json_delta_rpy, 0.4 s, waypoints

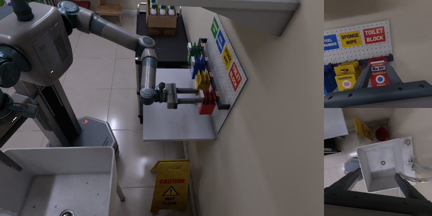R 384 -463 406, 0 0 -100, 0 -100 0, 128. L 840 65 254, 94 34 0, 34 -94 -1, 49. Base. Camera 803 -638 974, -13 61 -78, 96 28 7

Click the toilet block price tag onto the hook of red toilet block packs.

{"right": {"position": {"x": 3.4, "y": 0.5, "z": -0.9}, "rotation": {"roll": 0.0, "pitch": 0.1, "yaw": 0.0}}, "left": {"position": {"x": 5.1, "y": 2.3, "z": -0.6}, "rotation": {"roll": 0.1, "pitch": -0.2, "yaw": -0.1}, "grip": 0.31}, "base": {"forward": 0.6, "left": 0.0, "turn_left": 0.0}}
